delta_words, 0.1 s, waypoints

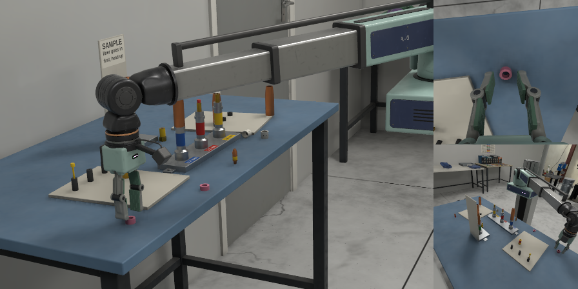R -197 516 1285, 0 100 0, -49 0 -87, 35. Camera 1388, -1 29 96, 100 5 0

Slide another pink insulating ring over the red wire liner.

R down 14
